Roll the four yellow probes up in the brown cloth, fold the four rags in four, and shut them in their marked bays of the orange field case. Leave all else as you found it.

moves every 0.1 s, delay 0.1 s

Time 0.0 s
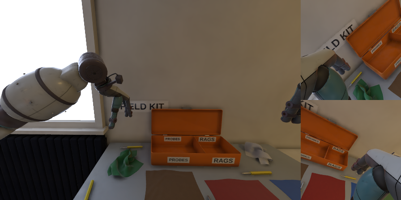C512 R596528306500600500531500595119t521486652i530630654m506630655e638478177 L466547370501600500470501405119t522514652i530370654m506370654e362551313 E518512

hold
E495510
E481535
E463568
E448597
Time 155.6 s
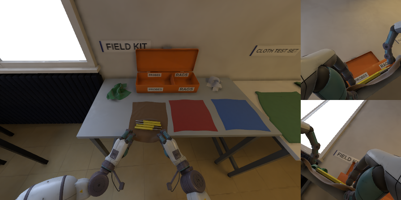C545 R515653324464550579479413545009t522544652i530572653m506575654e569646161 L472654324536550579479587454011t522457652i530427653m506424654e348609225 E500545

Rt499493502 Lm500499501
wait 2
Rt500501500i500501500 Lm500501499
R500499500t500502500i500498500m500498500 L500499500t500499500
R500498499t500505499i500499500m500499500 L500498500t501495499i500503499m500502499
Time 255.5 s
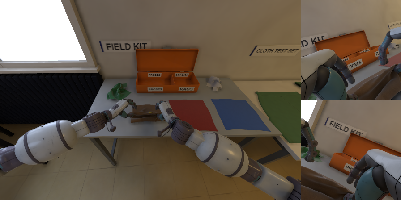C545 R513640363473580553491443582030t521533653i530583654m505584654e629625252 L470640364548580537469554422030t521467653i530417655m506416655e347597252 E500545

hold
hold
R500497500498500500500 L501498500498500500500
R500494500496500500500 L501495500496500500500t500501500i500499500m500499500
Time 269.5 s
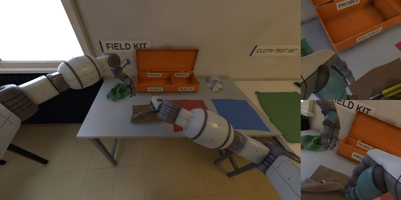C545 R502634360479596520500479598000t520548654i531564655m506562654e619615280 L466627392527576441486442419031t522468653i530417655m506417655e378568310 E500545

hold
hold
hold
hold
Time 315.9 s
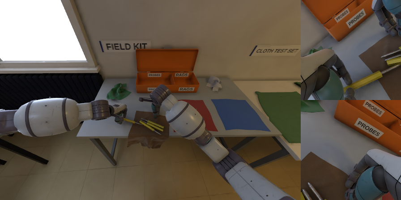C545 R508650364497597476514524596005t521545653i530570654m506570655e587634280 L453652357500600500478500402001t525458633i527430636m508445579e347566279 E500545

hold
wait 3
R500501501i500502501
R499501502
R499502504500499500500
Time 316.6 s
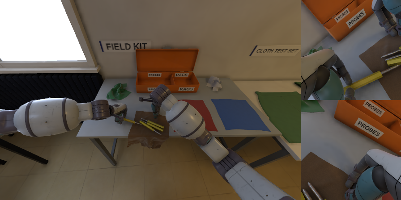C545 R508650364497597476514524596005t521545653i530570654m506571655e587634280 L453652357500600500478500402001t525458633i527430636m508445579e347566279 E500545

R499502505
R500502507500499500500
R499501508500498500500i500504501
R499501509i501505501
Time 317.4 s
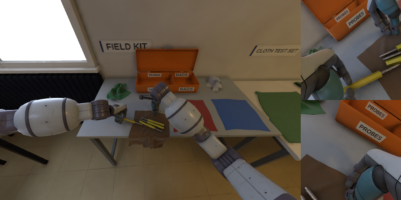C545 R507650369497597476510524596004t521545653i530569654m506571654e586633283 L453652357500600500478500402001t525458633i527430636m508445579e347566279 E500545

R499502509500498500500i500506502
R499502509
R500502509501499500500i500507502
R500502509500498500500
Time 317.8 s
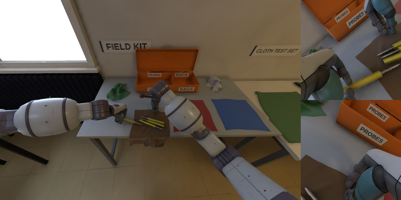C545 R507650373498597476508524597005t521545653i530569654m506571655e585631285 L453652357500600500478500402001t525458633i527430636m508445579e347566279 E500545

R500502509
R500502509500498500500i500507502
R499502509
R499502508i500507502
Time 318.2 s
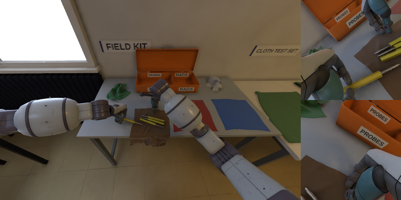C545 R506650376498597476505524597005t521545653i530570654m506571655e584630287 L453652357500600500478500402001t525458633i527430636m508445579e347566279 E500545

R499502508500498499500
R500502509
R500502509500498500500
R499502509
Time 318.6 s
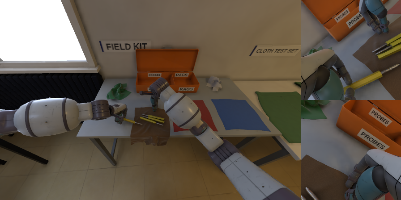C545 R506650379500597476503524597005t521545653i529570655m506571655e583629289 L453652357500600500478500402001t525458633i527430636m508445579e347566279 E500545

R499502508500498500500i501507501
R499502508
R500502506500499500500
R500502505
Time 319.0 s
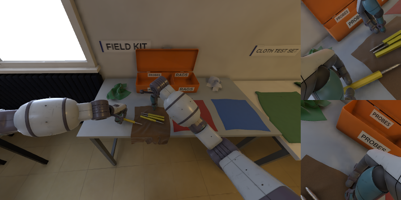C545 R506650382500597476501524597006t521545653i530572654m506571655e582628291 L453652357500600500478500402001t525458633i527430636m508445579e347566279 E500545

R500502504i501505502
hold
Ri500504502
hold
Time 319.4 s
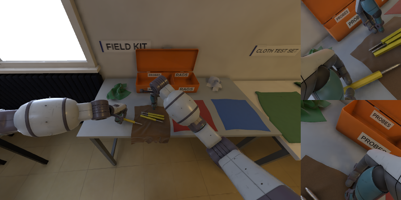C545 R506650384500597476500524597006t521545653i530572655m506571655e582627292 L453652357500600500478500402001t525458633i527430636m508445579e347566279 E500545

hold
hold
hold
Ri500504501
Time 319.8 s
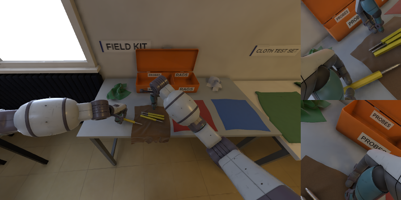C545 R506650384500597476500524597006t521545653i530571655m506571655e582627292 L453652357500600500478500402001t525458633i527430636m508445579e347566279 E500545

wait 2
R501502500
L501501500
L502502500
L503503500
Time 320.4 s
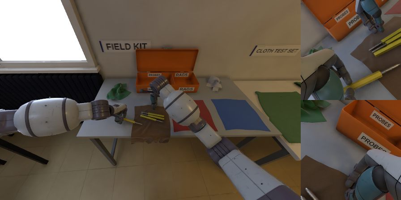C545 R506650384500597476500524597006t521545653i530571655m506571655e582627292 L453652357500600500478500402001t525458633i527430636m508445579e347566279 E500545

Ri500503501 L504504500
L504504499
L505504499
L505503499
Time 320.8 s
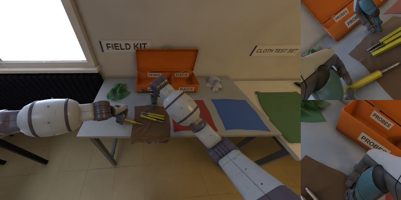C545 R506650384500597476500524597006t521545653i530571655m506571655e582627292 L454653357500600500478500402001t525458633i527430636m508445579e349567280 E500545

L506502499
L506502499
Ri500502501 L506502499
L506502499
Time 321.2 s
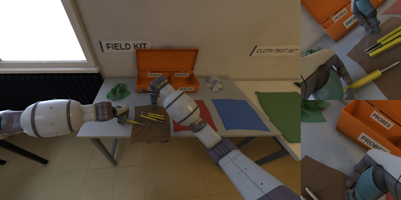C545 R506650384500597476500524597006t521545653i530571655m506571655e582627292 L456654356500600500478500402001t525458633i527430636m508445579e350568281 E500545

Ri500502500 L506501499
L506501499
L506501499
L506501499
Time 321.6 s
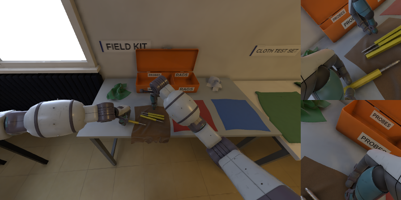C545 R506650384500597476500524597005t521545653i530571654m506571655e582627292 L459655356500600500478500402001t525458633i527430636m508445579e351569282 E500545

L506501499
L506501499
L506501499
Ri500502501 L506500499
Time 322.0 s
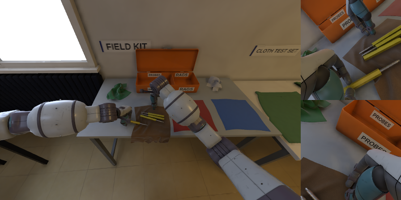C545 R506650384500597476501524597005t521545653i530571654m506571655e582627292 L462655355500600500478500402001t525458633i527430636m508445579e352571284 E500545

L506500499
L506501499
L506501499
L506500499e504499505
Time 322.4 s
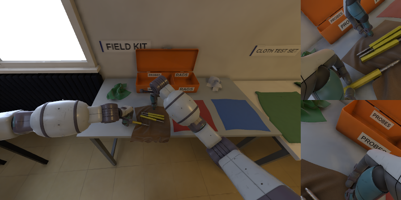C545 R506650384500597476500524597005t521545653i530571655m506571655e582627292 L464655355500600500478500402001t525458633i527430636m508445579e353571285 E500545

L506500499e504499506
L506500499
L507501499
L507499500
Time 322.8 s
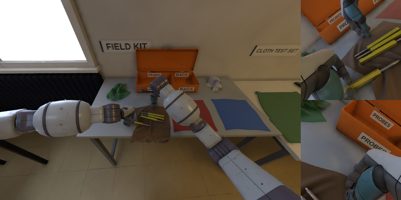C545 R506650383500597476501524597005t521545653i530570655m506571655e582627292 L466655354500600500478500402001t525458633i527430636m508445579e355571287 E500545

L506500499
L505500499
L506500499
L506500499
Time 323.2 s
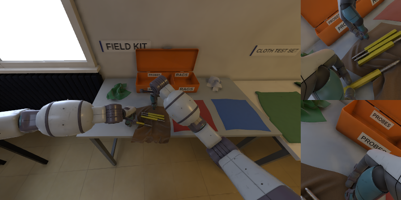C545 R506650383500597476500524597005t521545653i530571655m506571655e582627292 L468655354500600500478500402001t525458633i527430636m508445579e356572288 E500545

L507501499
L506501499
L506500499
L506500499
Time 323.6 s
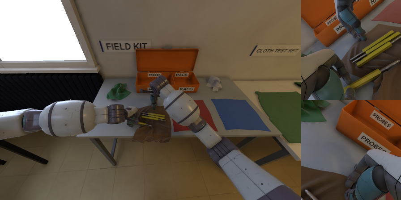C545 R506650383500597476500524597005t521545653i530571655m506571655e582627292 L471655353500600500478500402001t525458633i527430636m508445579e358574290 E500545

L506500499
L506501499
L506500499
L507500499
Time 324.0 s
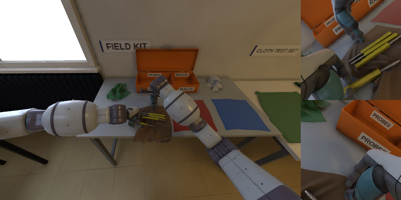C545 R506650383500597476500524597005t521545653i530571655m506571655e582627292 L473655353500600500478500402001t525458633i527430636m508445579e359574291 E500545

L506500499
L506501499e505499505
L506501499
L506500499
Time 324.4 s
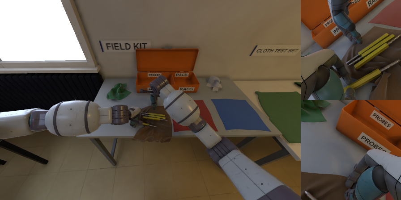C545 R506650383500597476501524597005t521545653i530571655m506571655e582627292 L476655352500600500478500402001t525458633i527430636m508445579e361575292 E500545

L506501499
L506500499
L506500499
L506500499
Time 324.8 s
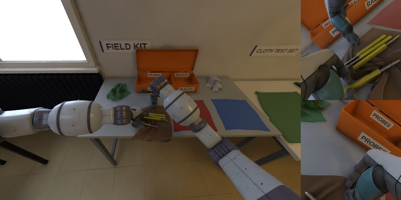C545 R506650384500597476501524597005t521545653i530571655m506571655e582627292 L478655352500600500478500402001t525458633i527430636m508445579e363576294 E500545

L506501499
L506501499
L506500499
L506500499
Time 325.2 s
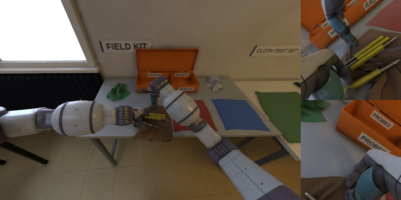C545 R506650384500597476500524597005t521545653i530571655m506571655e582627292 L481655352500600500478500402001t525458633i527430636m508445579e364577295 E500545

L507500499
L507501499
L506501499
L505501499
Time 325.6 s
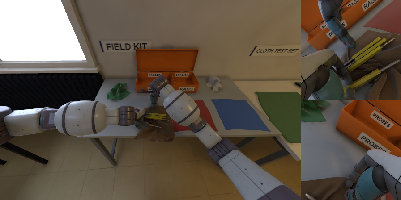C545 R506650384500597476501524597005t521545653i530571655m506571655e582627292 L484655351500600500478500402001t525458633i527430636m508445579e366578297 E500545

L506500499
L506501499
L506502500
L505502500e505499505
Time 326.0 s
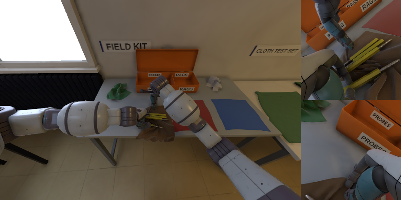C545 R506650384500597476501524597005t521545653i530571655m506571655e582627292 L486655350501600500478500402001t525458633i527430636m508445579e368579298 E500545

L504501500
L503501500
hold
L500501500
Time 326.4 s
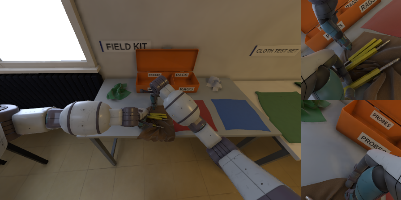C545 R506650384500597476501524597005t521545653i530570655m506571655e582627292 L487656350501600500478500402001t525458633i527430636m508445579e369579299 E500545

hold
hold
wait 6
Lt501496499i501505497m500499499
hold
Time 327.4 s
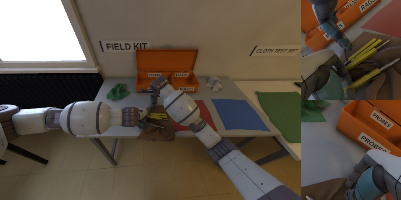C545 R506650384500597476501524597005t521545653i530571655m506571655e582627292 L487656350501600500478500402001t525458633i527430636m508445579e369579299 E500545

Ri501503501 L499501500
L497500501
L495500501
Ri500503501 L494500501
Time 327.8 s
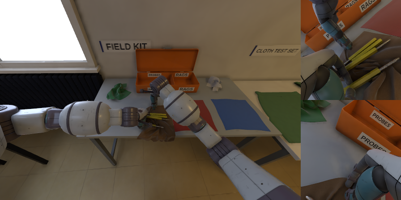C545 R506650384500597476501524597005t521545653i530571655m506571655e582627292 L487656350501600500478500402001t525459634i527430636m508444578e369579299 E500545

L494500501
L494500501
L494500502
Ri500503501 L494500502
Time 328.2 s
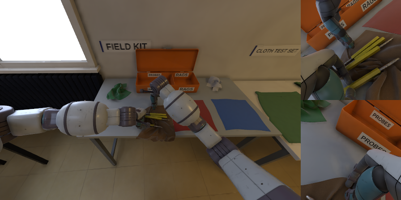C545 R506650384500597476501524597005t521545653i530571655m506571655e582627292 L484656351500600500478500402001t525459634i527430636m508444578e367578297 E500545

L494500502
L494500501
L494500501
Ri499503501 L494500501
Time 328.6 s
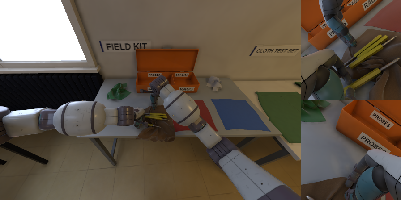C545 R506650384500597476501524597005t521545653i530571655m506571655e582627292 L482655351500600500478500402001t525459634i527430636m508444578e365577296 E500545

L494500502
L494501502
L494501502
L494500501
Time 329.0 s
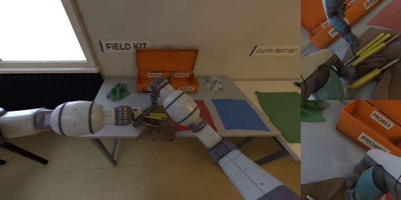C545 R506650384500597476500524597005t521545653i529571655m506571655e582627292 L479656352500600500478500402001t525459634i527430636m508444578e364577294 E500545

Ri501504500 L494500501
L494500501
L494500502e497495499
L494500502
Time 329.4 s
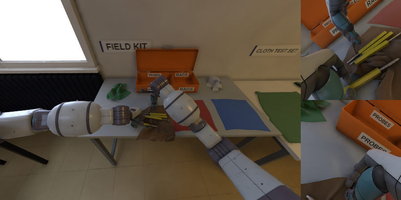C545 R506650384500597476501524597006t521545653i530571654m506571655e582627292 L477655352500600500478500402001t525459634i527430636m508444578e362576293 E500545

Ri500503501 L494500502
L494500501
Ri500502502 L494500501
L494501501
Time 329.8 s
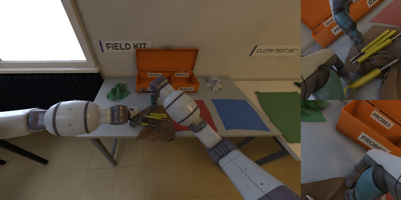C545 R506650383500597476501524597006t521545653i530571654m506571655e582627292 L474655353500600500478500402001t525459634i527430636m508444578e360574292 E500545

L494501502
L494500502
L494500502
L494500501
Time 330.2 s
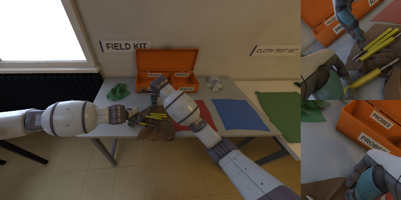C545 R506650384500597476501524597005t521545653i530570655m506571655e582627292 L472655353500600500478500402001t525459634i527430636m508444578e359574290 E500545

L494500501
L494500501
L494500502
L494501502
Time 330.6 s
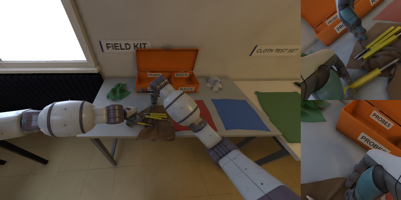C545 R506650384500597476501524597005t521545653i530570655m506571655e582627292 L469655354500600500478500402001t525459634i527430636m508444578e357573289 E500545

L494501502
Ri501503500 L494500501
L494500501
L494500501
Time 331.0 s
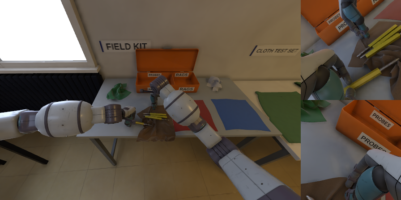C545 R506650383500597476501524597005t521545653i530570654m506571655e582627292 L467655354500600500478500402001t525459634i527430636m508444578e356573287 E500545

R500501500500499500500i500503501 L493500502
L493500502e497494498
L494500501
L495500501
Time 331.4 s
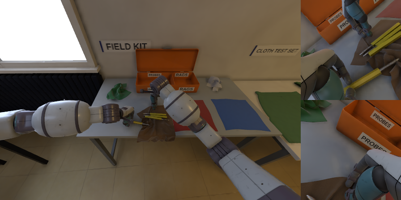C545 R506650384500597476500524597006t521545653i530571654m506571655e582627292 L464655355500600500478500402001t525459634i527430636m508444578e354571286 E500545

L494501501
L493500502
Ri499503501 L493500502
L494500502
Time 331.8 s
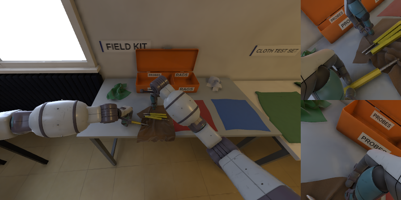C545 R506650384500597476500524597005t521545653i530571654m506571655e582627291 L462655355500600500478500402001t525459634i527430636m508444578e353570284 E500545

L495500502
Ri500502501 L495500502
L494500502
L493501501
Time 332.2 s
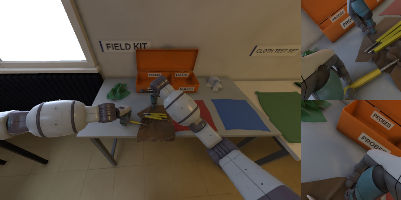C545 R506650384500597476500524597005t521545653i529571655m506571655e582627292 L459655356500600500478500402001t525459634i527430636m508444578e351569283 E500545

L493500501
L494500501
Ri501502501 L494500502
L494501502
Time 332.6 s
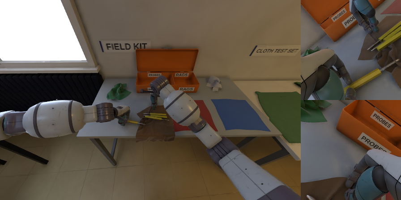C545 R506650384500597476500524597005t521545653i529571655m506571655e582627292 L457655356500600500478500402001t525459634i527430636m508444578e350569281 E500545

L494500502
L495500501
Ri500503500 L496500501t501495497i501504498
L497500500
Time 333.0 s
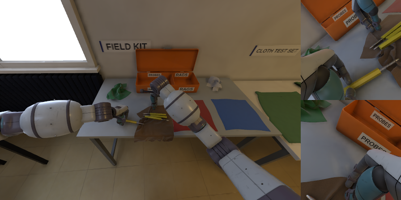C545 R506650384500597476500524597005t521545653i530570655m506571655e582627292 L455655357500600500478500402001t525459634i527430636m508444578e349568280 E500545

L498500500
hold
hold
hold
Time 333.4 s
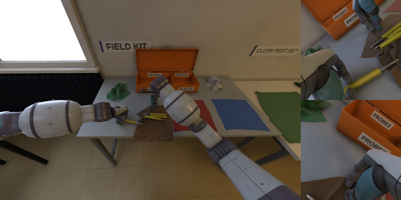C545 R506650384500597476500524597005t521545653i530571654m506571655e582627291 L454655357500600500478500402001t525459633i528430636m508444578e349568279 E500545

Ri500502501
hold
L498500501
L497501501
L495500502
L494500501
L494500502
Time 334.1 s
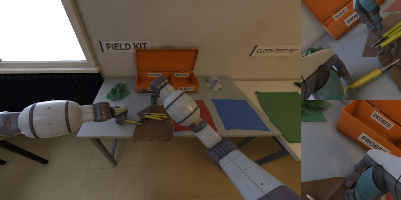C545 R506650384500597476500524597005t521545653i530571655m506571655e582627291 L453655357500600500478500402001t525459633i528430636m508444578e348568279 E500545

L494501501
L494500502
L494500502e498495498
L494500502e498495499
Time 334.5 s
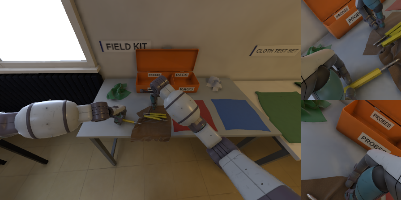C545 R506650384500597476500524597005t521545653i530571655m506571655e582627291 L450655358500600500478500402001t526459633i528430636m508444578e347567277 E500545

L494500502
L494501501
Ri500502501 L494499502
L494500501
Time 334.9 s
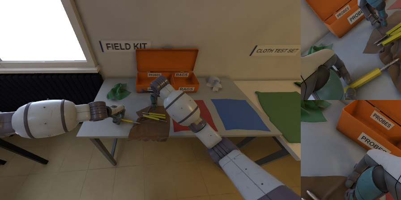C545 R506650384500597476500524597005t521545653i530571655m506571655e582627291 L448655358500600500478500402001t526459633i528430636m508444578e346565276 E500545

L494500502
L494501502
L494501502
L494501501
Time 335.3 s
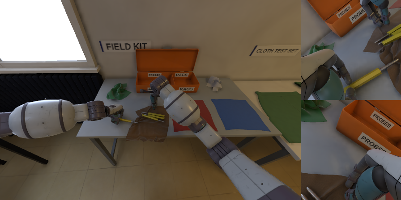C545 R506650384500597476500524597005t521545653i530571655m506571655e582627292 L446655359500600500478500402001t526459633i528430636m508444578e345565275 E500545

L494500501
L494500501
L494500502
L494500502
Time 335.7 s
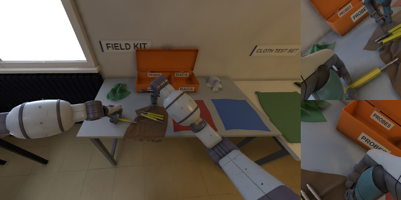C545 R506650384500597476500524597005t521545653i530570655m506571655e582627292 L443655359500600500478500402001t526459633i528430636m508444578e344564273 E500545

L494500502
L494500501
L494501501
L494501502
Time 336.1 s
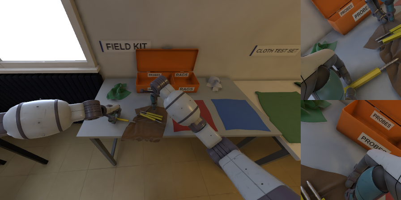C545 R506650384500597476500524597005t521545653i530570655m506571655e582627291 L441655360500600500478500402001t526459633i528430636m508444578e343564272 E500545

L494501502
L494500502
L493500501
Ri500503500 L493501501
